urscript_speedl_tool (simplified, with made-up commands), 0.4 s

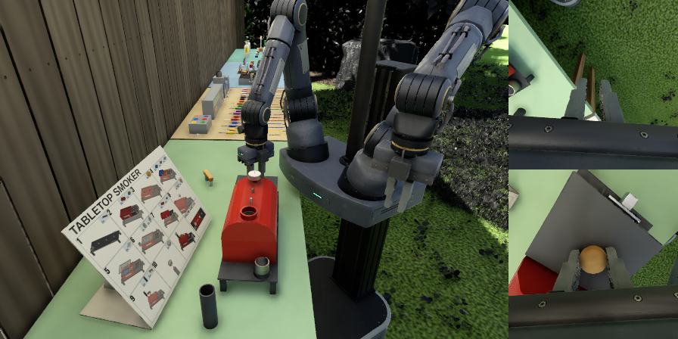R 2 528 897, 0 100 0, 80 0 60, 30. L 286 377 539, 0 100 0, 77 0 -64, 16. Base. Camera 675, 0 48 88, 100 1 0

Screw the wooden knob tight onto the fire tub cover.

right: speedl(in_tool([0.000, -0.001, 0.000, 0.00, 0.00, 2.24]), a=5)
right: rq_move(196)
left: speedl(in_tool([0.000, 0.001, 0.000, 0.00, 0.00, 0.00]), a=5)
left: rq_move(219)
set_base([0.000, 0.000, 0.000])
